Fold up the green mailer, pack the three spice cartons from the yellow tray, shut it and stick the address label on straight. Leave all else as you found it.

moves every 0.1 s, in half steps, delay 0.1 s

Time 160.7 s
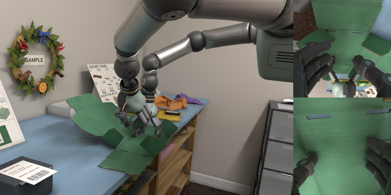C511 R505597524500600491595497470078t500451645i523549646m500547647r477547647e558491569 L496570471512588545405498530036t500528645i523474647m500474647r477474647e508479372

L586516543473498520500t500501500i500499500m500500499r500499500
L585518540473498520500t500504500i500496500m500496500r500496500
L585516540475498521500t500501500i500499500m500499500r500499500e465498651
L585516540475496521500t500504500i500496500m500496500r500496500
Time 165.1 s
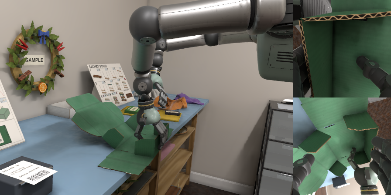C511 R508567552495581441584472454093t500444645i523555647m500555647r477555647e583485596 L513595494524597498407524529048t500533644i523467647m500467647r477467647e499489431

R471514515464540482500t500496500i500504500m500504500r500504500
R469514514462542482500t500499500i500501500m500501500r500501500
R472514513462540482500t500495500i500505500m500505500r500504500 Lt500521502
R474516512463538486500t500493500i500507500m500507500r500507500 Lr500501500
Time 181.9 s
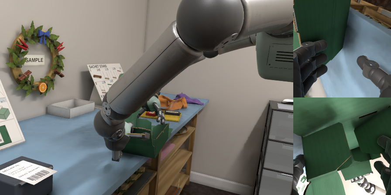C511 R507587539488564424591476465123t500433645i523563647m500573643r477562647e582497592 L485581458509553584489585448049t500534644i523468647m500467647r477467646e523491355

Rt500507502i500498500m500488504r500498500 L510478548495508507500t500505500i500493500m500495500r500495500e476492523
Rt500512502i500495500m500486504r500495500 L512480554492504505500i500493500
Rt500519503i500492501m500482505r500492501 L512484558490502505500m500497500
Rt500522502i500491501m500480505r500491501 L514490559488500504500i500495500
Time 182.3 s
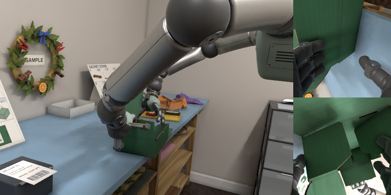C511 R507587539488564424591475465120t500435645i523562647m500573644r477561647e582497592 L487577467511556582483583446056t500538644i523463647m500464647r477464646e519490358

R506512500t500520502 L516496559488500504500
Rt500519501i500494501m500479505r500494501 L516500553490500503500
R505510498m500478504 L513502535i500497500
Rt500515500i500497500r500497500 L506500513497500501500
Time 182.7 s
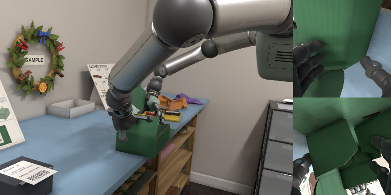C511 R507587539488564424591476465111t500444647i523553648m500573644r477552648e582497592 L489577479510563577481577440059t500539644i523462646m500462646r477462646e514490365

Rt500512499i500499499m500479504 L504500501
Rt500507500i500502499m500482504r500502499
Rt500502499i500504499m500485503r500504499 L503502503t500502500i500496501m500498500r500498500
Rt500500499i500505499m500486503r500505499 L508512518492498504500
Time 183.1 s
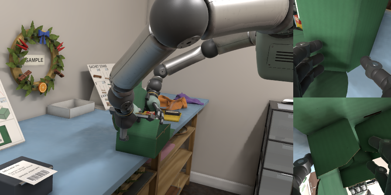C511 R507587539488564424591476465106t500445646i523551648m500569644r477550648e582497592 L490577481510563577480577439059t500539644i523461646m500462646r477462646e514491366

Rt500500499i500504499m500487503r500504499 L513524533483498506500t500501500i500497501m500499500r500499500
Rt500499500i500504499m500489503r500503499 L513524533473500509500e466494556
Rr500503500 L510520525463500512500t500499500i500501500m500501500r500501500
Rt500499500 L507516515461500513500t500498500i500501500
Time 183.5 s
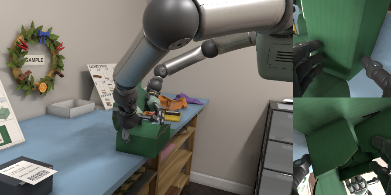C511 R507587539488564424591475465108t500442645i523556647m500568644r477555647e582497592 L492581486506574567477566429061t500540644i523458647m500461646r477461646e508490376

Rt500501500i500499500m500488503r500499500 L505516510461500513500t500494500i500503500m500503500r500503500
Rr500499500 L504518508463500512500i500503500
Ri500499500 L502520505468500512500t500495500
L500520504471500510500t500495500i500504500m500502500r500502500
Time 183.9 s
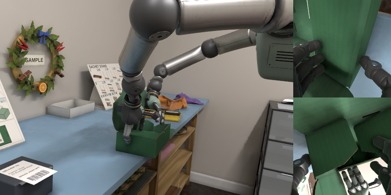C511 R507587539488564424591475466109t500442645i523556647m500568644r477555647e582497592 L492585488500590545473543414056t500537644i523460646m500463646r477463646e502487390

Ri500501500 L501518503473500509500t500495500i500505500m500503500r500503500
L502516501476500508500m500504500r500503500
L502518501476498508500t500496500i500504500m500504500r500504500e488492572
L503516499478498507500t500495499i500504500m500504500
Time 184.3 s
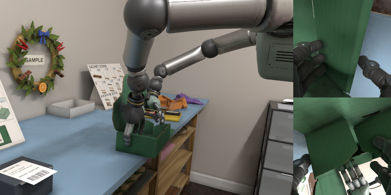C511 R507587539489564424591475466109t500442645i523556647m500569644r477555647e582497592 L492589488494596527471524408050t500534645i523463646m500466646r477466646e498486403

L501512498483500506500m500504500r500503500
L500510496485500505500t500495499i500503500r500503500
L500510496485500505500i500503500m500503500r500503500
L500510496485500505500t500496500i500503500m500503500r500503500
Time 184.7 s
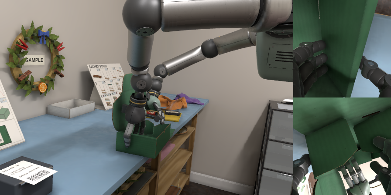C511 R507587539489564424591475466109t500442645i523557647m500569644r477555647e582497592 L492591487490598515470511405043t500530644i523466646m500469646r477469646e497485412

L500510496485500505500i500503500m500503500
L500508496483498504500t500497500i500503500m500503500r500502500
L500506496481498506500t500497500i500503500m500504500r500502500
L500504496t500497500i500503500m500503500r500503500
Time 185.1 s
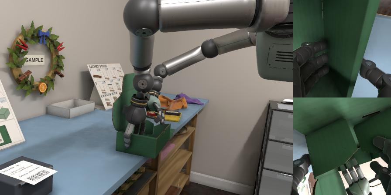C511 R507587539489564424591475466109t500442645i523557647m500569644r477555647e582497592 L492592487486599503470499404038t500527644i523469646m500471646r477472646e498485421

Rt500501500 Lt500497500i500503500m500503500
R503512499 Lt500497500i500503500m500503500r500503500
Li500503500
L500500496507500498500t500497500i500503500m500504500
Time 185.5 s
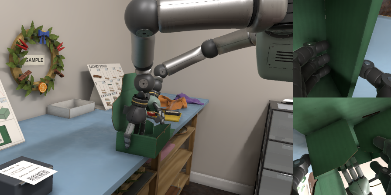C511 R507587539489564424591475466109t500441645i523557647m500569644r477555647e582497592 L492593486485599500471496405034t500525644i523471646m500473646r477474646e498485422

L500498494515502495500i500504500r500503500
L500496494520504492500t500496499m500505499
L500496494522504493500t500495499i500504499m500506499r500504499
L500498494522502493500t500494499i500505499m500506499r500504499
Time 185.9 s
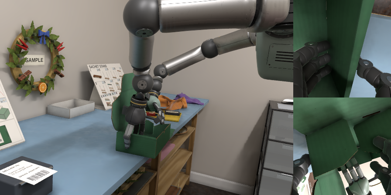C511 R507587539489564424591475466110t500441645i523557647m500569643r477555647e582497592 L492592486489599511469507405030t500523644i523473647m500475646r477476646e498486410

L500498494522502493500t500493498i500505499m500506499r500504499
L500498494522504493500t500493498i500505499m500506498r500505499
L500498494522504493500t500492498i500505499m500506499r500505499
L500498494520504492500t500492498i500505499m500506499r500505499
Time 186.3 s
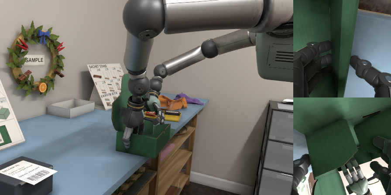C511 R507587539489564424591475466110t500441645i523557647m500569643r477555647e582497592 L491592485494596527468524408024t500520643i523477646m500478646r477479646e500488397

L500498494520504492500t500491497i500505499m500506498r500505499
L500498494522502493500t500491497i500505499m500507498r500505499e512504456
L500498494522502493500t500490497i500505499m500507498r500506499
L500498494522504493500t500490497i500505499m500507499
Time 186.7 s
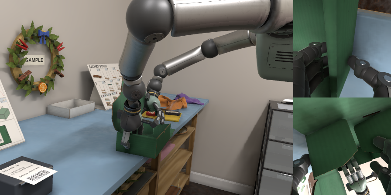C511 R507587539489564424591475466110t500441645i523557647m500569643r477555647e582497592 L491592483499591541467539414017t500516643i523480645m500482645r477482645e503489387

L500500496519504494500t500490497i500505499m500507499r500506499
L501500498512502496500t500490496i500505499m500507498r500506498
Lt500489496i500505499m500507498r500507498
Lt500489496i500505499m500507498
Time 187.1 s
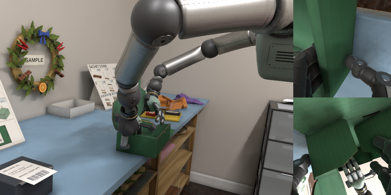C511 R507587539489564424591475466110t500441645i523557647m500569643r477555647e582497592 L491592482504586551467549420009t500513642i523485645m500486645r477486645e505491382

Lt500488495r500506498
Lt500487495i500505499
Lt500486494m500506498r500506498
L503498503497500501500t500485494i500506498m500507498r500507498
L503498503483498504500t500484493m500508498r500508498
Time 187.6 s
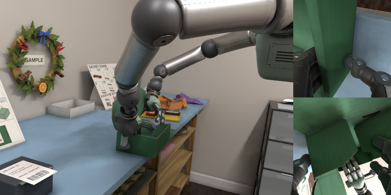C511 R507587539489564424591475466110t500441645i523557647m500569643r477555647e582497592 L491592482503586551467549420006t500512642i523487645m500487645r477487645e505490383

R504510501t500501500m500488503 L503498503469496510500t500483492i500507497m500509497
R504500501t500499500i500502500m500489503r500502500 L502496505461496513500t500482491i500508497m500510496r500509497
R501488503t500498500m500490503r500503500 L503498503463496514500t500481491i500509497r500509497
R499478502t500494500i500506500m500495503r500508500 L502498501477496511500t500481490m500510497r500509497
